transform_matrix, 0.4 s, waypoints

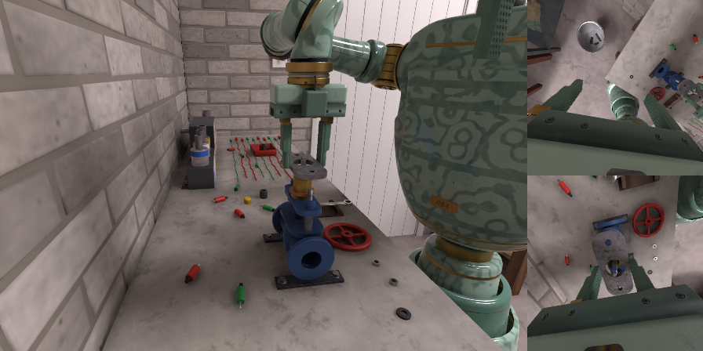R 497 -68 197, 0 0 -100, -94 34 0, 49. L 513 231 356, 0 0 -100, 0 -100 0, 110. Base. Camera 771 288 334, -45 -82 -35, -88 48 0
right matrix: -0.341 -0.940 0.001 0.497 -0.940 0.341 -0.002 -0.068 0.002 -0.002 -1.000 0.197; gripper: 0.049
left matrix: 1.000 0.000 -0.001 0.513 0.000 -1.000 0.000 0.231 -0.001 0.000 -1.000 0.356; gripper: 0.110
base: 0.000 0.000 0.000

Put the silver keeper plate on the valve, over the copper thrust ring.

right matrix: -0.341 -0.940 0.002 0.498 -0.940 0.341 -0.002 -0.068 0.001 -0.003 -1.000 0.179; gripper: 0.038
left matrix: 1.000 0.001 -0.001 0.513 0.001 -1.000 0.000 0.231 -0.001 0.000 -1.000 0.356
